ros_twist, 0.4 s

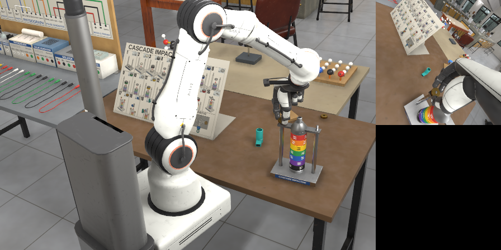R 579 -10 234, -2 1 -100, 65 76 -1, 20, tips 20 46 176, 34 89 178, 8 87 177, -14 58 82, -31 58 75. Base. Camera -611 -814 1083, 58 63 -52, 71 -70 -7

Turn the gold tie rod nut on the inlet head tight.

twist: {linear: {x: -0.003, y: 0.003, z: 0.000}, angular: {x: 0.01, y: 0.01, z: -1.23}}
gripper: {position: 0.005}
thumb: {thumb_x: 0.002, thumb_y: 0.000, thumb_z: 0.000}
index: {index_x: 0.000, index_y: 0.000, index_z: 0.000}
middle: {middle_x: 0.000, middle_y: 0.000, middle_z: 0.000}
ring: {ring_x: -0.002, ring_y: 0.005, ring_z: -0.005}
little: {little_x: -0.001, little_y: 0.002, little_z: -0.005}
cmd_vel: {linear: {x: 0.000, y: 0.000}, angular: {z: 0.000}}
